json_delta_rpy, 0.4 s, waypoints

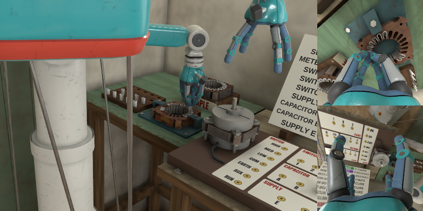R 417 -7 323, 0 0 -100, 0 100 0, 126, tips 0 -73 123, 72 0 123, 0 72 123, -72 0 123. L 421 353 65, 1 0 -100, -70 -71 -1, 0, tips 0 6 125, 8 0 124, 0 -2 122, -7 0 126. Base. Camera -24 -689 534, 28 87 -40, 96 -28 6

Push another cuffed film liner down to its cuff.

{"right": {"position": {"x": 1.2, "y": 0.4, "z": -0.4}, "rotation": {"roll": 0.0, "pitch": 0.0, "yaw": 0.1}}, "left": {"position": {"x": -0.6, "y": -1.9, "z": -24.0}, "rotation": {"roll": -0.3, "pitch": 0.3, "yaw": -0.2}, "thumb": {"thumb_x": 0.0, "thumb_y": -38.9, "thumb_z": -41.9}, "index": {"index_x": -46.0, "index_y": 0.0, "index_z": -62.0}, "middle": {"middle_x": 0.0, "middle_y": 40.3, "middle_z": -56.8}, "ring": {"ring_x": 48.9, "ring_y": 0.0, "ring_z": -66.0}}, "base": {"forward": 0.1, "left": 0.0, "turn_left": 0.0}}
